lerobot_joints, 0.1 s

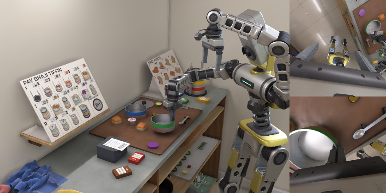R joints 54 54 -59 109 71 -98 122, 417 -252 70, 0 0 -100, -96 -28 0, 3. L joints 158 12 -130 67 -25 106 -141, 389 109 508, 0 0 -100, 0 -100 0, 110. Torso joints 477. Base. Camera 1079 1347 928, -27 -88 -38, -96 30 0
{"right_j1.pos": 54.3, "right_j2.pos": 53.6, "right_j3.pos": -58.6, "right_j4.pos": 108.6, "right_j5.pos": 71.0, "right_j6.pos": -97.6, "right_j7.pos": 121.8, "right_grip.pos": 3, "left_j1.pos": 158.3, "left_j2.pos": 12.4, "left_j3.pos": -130.4, "left_j4.pos": 66.6, "left_j5.pos": -25.4, "left_j6.pos": 106.2, "left_j7.pos": -141.5, "left_grip.pos": 100, "t1.pos": 476.6, "forward.pos": 0.0, "left.pos": 0.0, "turn_left.pos": 0.0}

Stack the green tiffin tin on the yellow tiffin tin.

{"right_j1.pos": 57.0, "right_j2.pos": 57.6, "right_j3.pos": -54.4, "right_j4.pos": 112.9, "right_j5.pos": 76.7, "right_j6.pos": -102.2, "right_j7.pos": 124.8, "right_grip.pos": 0, "left_j1.pos": 158.4, "left_j2.pos": 12.4, "left_j3.pos": -130.4, "left_j4.pos": 66.7, "left_j5.pos": -25.3, "left_j6.pos": 106.2, "left_j7.pos": -141.4, "left_grip.pos": 100, "t1.pos": 476.6, "forward.pos": 0.0, "left.pos": 0.1, "turn_left.pos": 0.0}
